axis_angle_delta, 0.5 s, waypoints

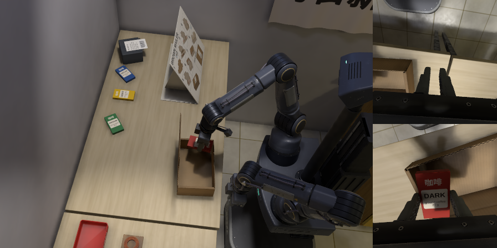R 454 -74 115, 11 -3 -99, 20 98 -1, 57. L 338 202 147, 14 0 -99, 0 100 0, 16. Base. Camera 558 813 1485, -2 -58 -81, -100 -4 6

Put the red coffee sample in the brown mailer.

right position: 2.1 10.8 -3.3; rotation: 0.01 -0.02 1.00 13.1; gripper: 5.3
left position: 0.0 -0.1 -0.1; rotation: 0.00 -0.82 0.57 0.2
base: 0.0 0.0 0.0
